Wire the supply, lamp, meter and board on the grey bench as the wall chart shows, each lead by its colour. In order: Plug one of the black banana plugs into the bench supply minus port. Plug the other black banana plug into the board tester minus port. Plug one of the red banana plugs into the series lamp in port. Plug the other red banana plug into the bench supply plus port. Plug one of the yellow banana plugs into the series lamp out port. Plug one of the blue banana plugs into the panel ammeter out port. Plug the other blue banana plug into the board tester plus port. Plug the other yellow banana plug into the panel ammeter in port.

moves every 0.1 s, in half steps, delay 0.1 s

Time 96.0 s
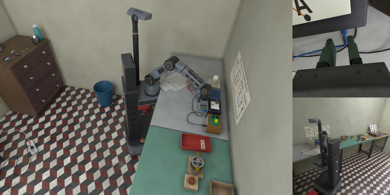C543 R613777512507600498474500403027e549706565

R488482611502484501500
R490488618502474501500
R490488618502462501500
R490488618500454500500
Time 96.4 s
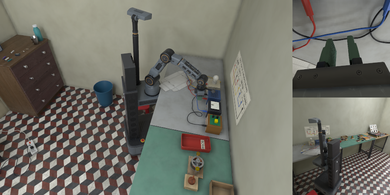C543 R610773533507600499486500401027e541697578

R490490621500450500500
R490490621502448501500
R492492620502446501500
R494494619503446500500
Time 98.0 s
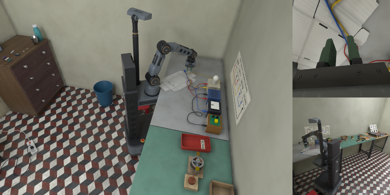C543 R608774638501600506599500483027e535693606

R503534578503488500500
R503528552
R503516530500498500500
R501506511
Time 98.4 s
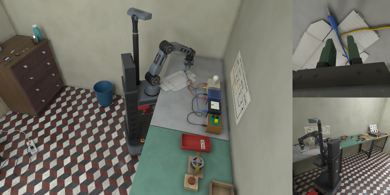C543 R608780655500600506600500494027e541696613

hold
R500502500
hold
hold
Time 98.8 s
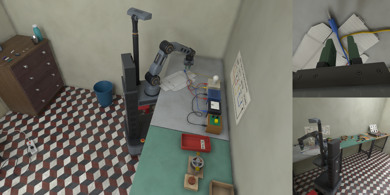C543 R608781657500600506600500495027e542697614

R499506502500498500500
R495514506500494500500
R489526511500486500500
R486536515502478501500
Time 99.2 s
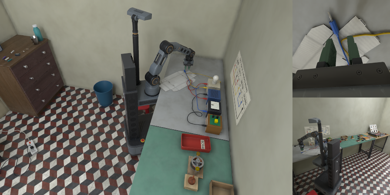C543 R607783658500600506600500498027e542697615

R487544513502482501500
R491546508500488500500
R495534504
R499520502
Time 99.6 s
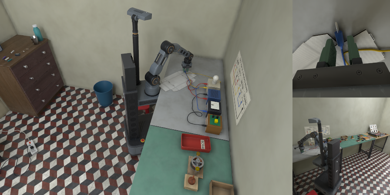C543 R605793660499600507599501510027e545699618

R500510500
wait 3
R500500500500500500473
hold
hold
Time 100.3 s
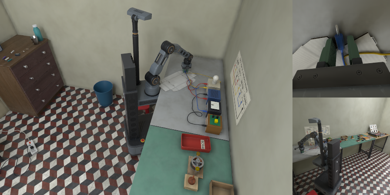C543 R605794660499600507599500510027e545700618

hold
hold
hold
R498498499
R498488496
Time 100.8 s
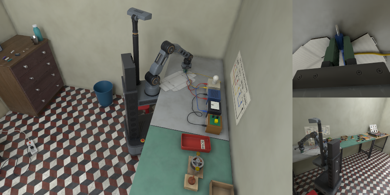C543 R605794661499600507599500510014e545700618

R495472494
R490448487
R485426481500502500500
R480412470500506500500
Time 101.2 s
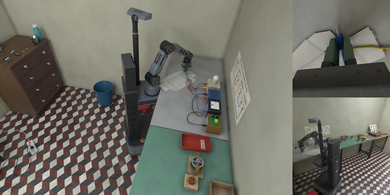C543 R603788659499600507599500510014e542697616

R478408460500510500500
R474416445500514500500
R473430427499520502500
R474452409499528502500
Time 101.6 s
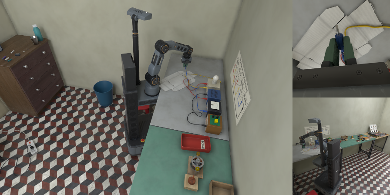C543 R599771652500600507600499504014e529691607

R474472399499532502500
R475488395500536500500
R475496391500538500500
R477500389499538502500
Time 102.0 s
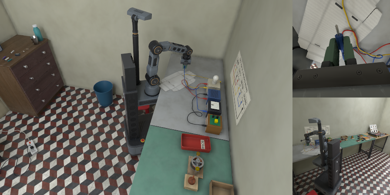C543 R593762632501600507599500483014e515689598

R477502389499538502500
R478502390497538500500
R478502390497540500500
R478504390499540502500
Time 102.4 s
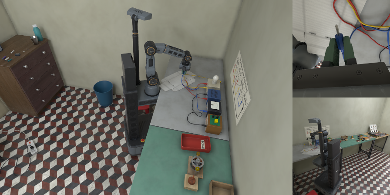C543 R588761605504600507588500452014e505690597

R479508393499538502500
R482508395497536500500
R484510399497534500500
R484512402499534502500
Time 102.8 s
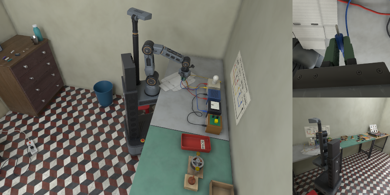C543 R583763581505600506571500429014e502690600

R486514403499534502500
R486514409498532499500
R489514416498530499500
R489514419497528500500
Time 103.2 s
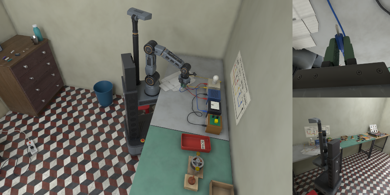C543 R580765561506600504551501414014e508689600

R489516419499528502500
R489516419499528502500
R489516419500528500500
R490514421498528499500
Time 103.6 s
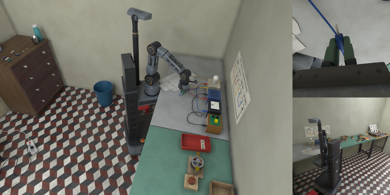C543 R577768543506600503531501405014e515689595

R490514421497528500500
R489514419499528502500
R492516416499528502500
R503516407499530502500
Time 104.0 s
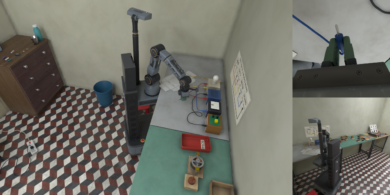C543 R575771525507600501510501400014e522691585

R518518401498532499500
R541518403498530499500
R560516412499526502500
R575520421499520502500
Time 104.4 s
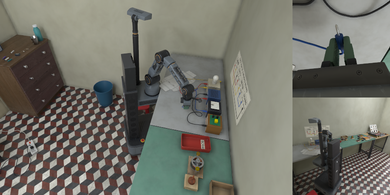C543 R579775505507600500486501401014e531696570

R582524432498514499500
R579530447498508499500
R569536462
R550532478498500499500
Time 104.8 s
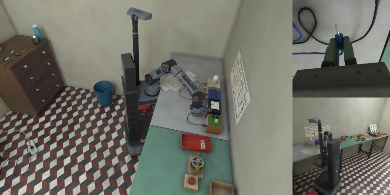C543 R596780489506600499474501403014e544709555

R530522490
R514510498
hold
hold
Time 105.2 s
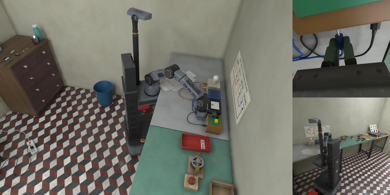C543 R603785486507600499474500403014e549716551

hold
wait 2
R504500498
R508500496
R511500496
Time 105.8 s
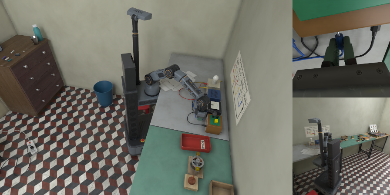C543 R604785486507600499474500403014e549716551

R511500496
R511500496
R511500496
R510500497
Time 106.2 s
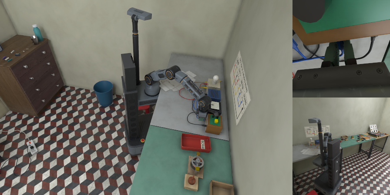C543 R607785485507600499474500403014e551718550

R510500497
R507500498
hold
R504500501
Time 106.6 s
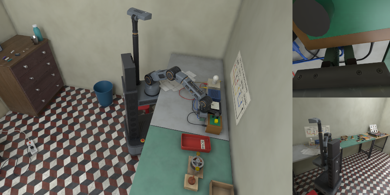C543 R608785485506600499474500403014e552719549

hold
hold
R508498499
R514498495500500497500
R518498496498500496500
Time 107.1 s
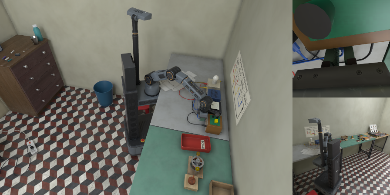C543 R609785485506600499474500403014e552720549

R516498495
R519496495498498496500
R522496494498498493500
R525496494
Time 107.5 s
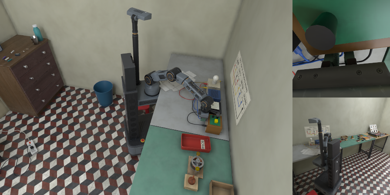C543 R610785484507600499474501403014e554722548

R525496494498500493500
R525496494496500492500
hold
hold
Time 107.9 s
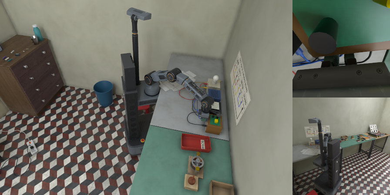C543 R611785484507600499474501403014e554723548

R511498499498500496500
R499500502497500500500
R498500503
R498500503
R498500503
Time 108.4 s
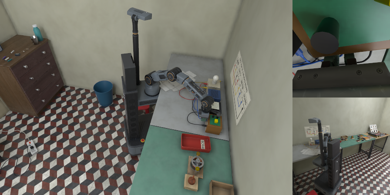C543 R611785484506600497474499404014e554721549

hold
hold
R500500500500500500500 B500500500
hold
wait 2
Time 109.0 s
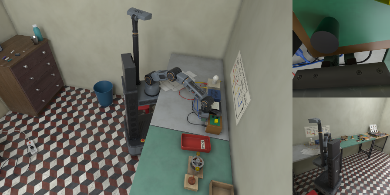C543 R611785484507600497474499404014e554721549

R499500502500500500513
hold
hold
R500498500
R500494500
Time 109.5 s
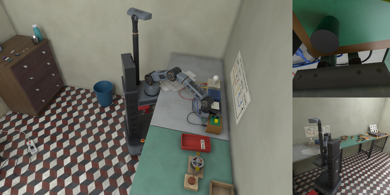C543 R611785484507600497474499404024e554721549

R495484504503498500500
R489468511
R484450531500500500500
R487448560
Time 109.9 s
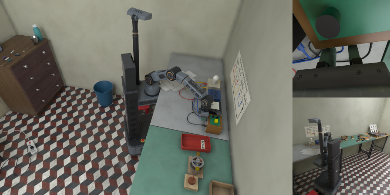C543 R610782485507600499474500403027e552719550

R496464595
R503480615
R504486624
R505488625500498500500
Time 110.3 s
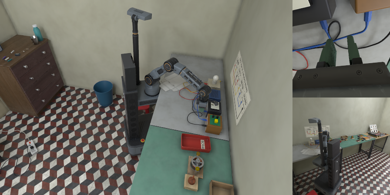C543 R608774501507600498474500403027e546705563

R508490624
R512490625
R518492625501498498500
R525496622
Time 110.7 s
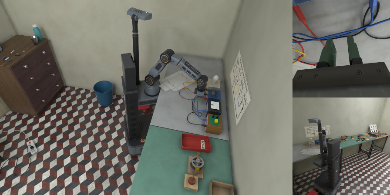C543 R610771532507600497475499403027e540696579

R530498621
R536500621
R539502620501498498500
R540502622
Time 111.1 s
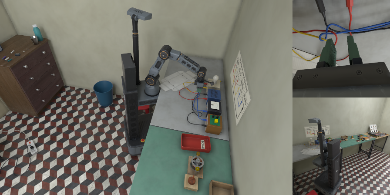C543 R615771559508600498476500403027e537694588

R540500622
R542502620500498500500
R540502619
R542502620501498498500
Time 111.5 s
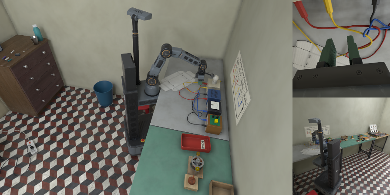C543 R624771585508600497477499403027e540694594

R544504620
R552508613501498498500
R569514598
R584520574
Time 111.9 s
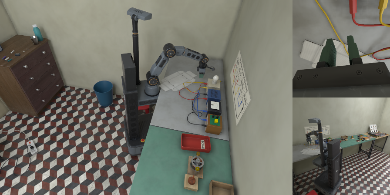C543 R633772611509600498478500402027e548698602

R596528543501500498500
R596532516
R591530496
R577526488500498497500
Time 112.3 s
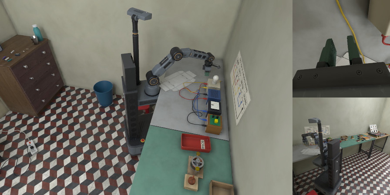C543 R652777621509600498479500402027e566711607

R554520489
R533512493
R515506497
hold
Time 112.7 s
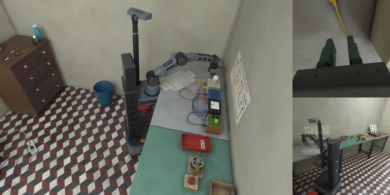C543 R664781620510599498480500402027e576723607

hold
R507504498
R514512495500498497500
R525522494499490492500
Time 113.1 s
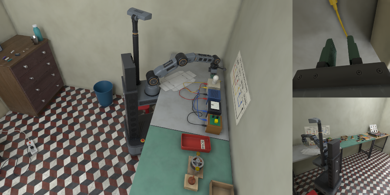C543 R665781619511599498480500402027e577724607

R536530492498482486500
R547538491499476482500
R553540490499476482500
R550534493500484487500
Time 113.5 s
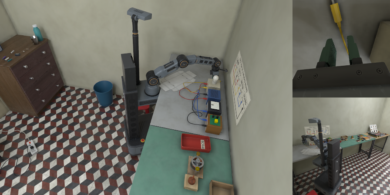C543 R673788618520598499492500400027e580728607

R545526497499494494500
R534518498
R521510499
hold
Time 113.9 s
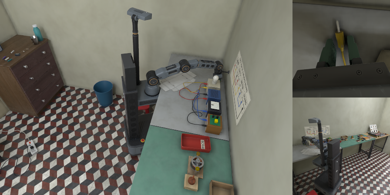C543 R683794617525597500499500400027e586742606

R503502500
hold
hold
R503504500
hold
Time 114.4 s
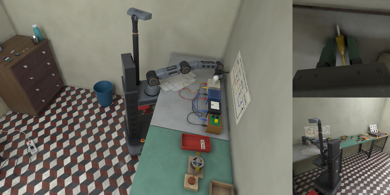C543 R684794617526597500499500400027e587744606

R503506500
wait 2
R503504500
R503500500500500500474
hold
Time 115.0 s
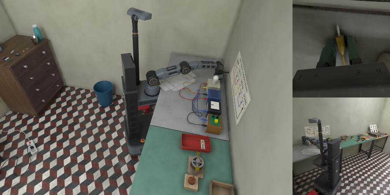C543 R684794617525597500499500400027e587745606

hold
hold
hold
hold
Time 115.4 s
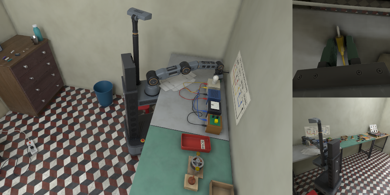C543 R684794617525597500499500400019e587746606

hold
hold
R499498502
R493492502
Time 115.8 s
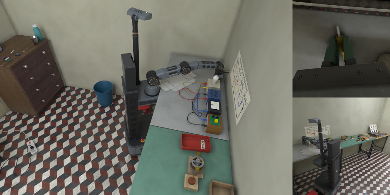C543 R684794617525597500499500400013e587746606

R482480504
R467460507
R451444511
R432438513
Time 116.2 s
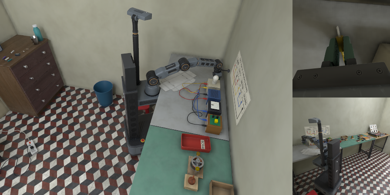C543 R679788618526597500499500400013e584736607

R418442515500502500500
R405452518
R398466518499504502500
R397472517499506502500
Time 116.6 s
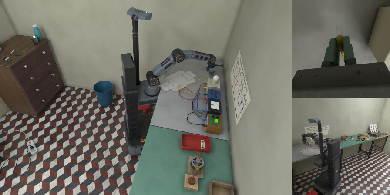C543 R660776621527596500498500400013e568713607

R393474514500506503500
R393476499500506503500
R395480480500506503500
R406484451500506503500
